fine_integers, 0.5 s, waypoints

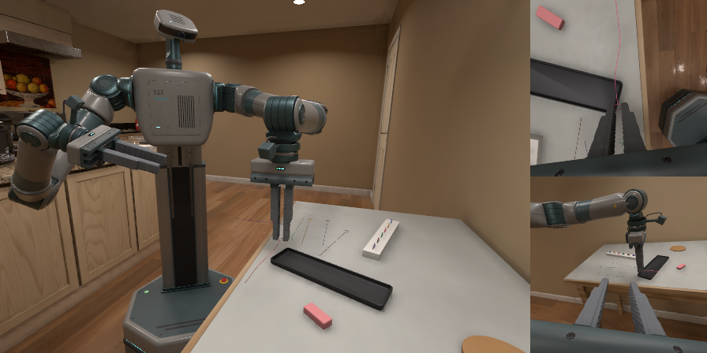R 598 -22 193, 20 94 -29, 92 -28 -29, 36. L 743 242 52, 1 1 -100, -51 -86 -1, 11. Camera 1265 58 304, -94 26 -22, 26 97 2
59817,-2175,19336,-17189,-10042,-9918,3600,74318,24175,5247,-30167,8365,-55,1111

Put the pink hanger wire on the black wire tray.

59810,-2173,19341,-17274,-10007,-9814,3600,75863,24695,5304,-31320,-498,61,992
